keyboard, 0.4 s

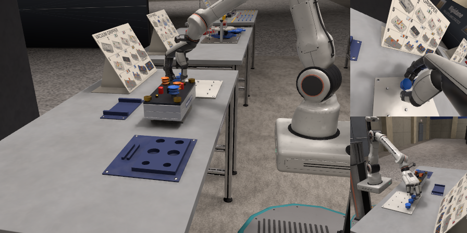R -8 421 1530, 1 100 0, -65 0 76, 46, tips 21 33 176, 34 100 178, 9 100 178, -14 57 94, -30 56 85. Base. Camera 468, -1 37 93, 100 4 0

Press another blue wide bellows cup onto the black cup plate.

> f1 x8 thumb 0 5 0 index 0 -6 0 middle 0 -5 0
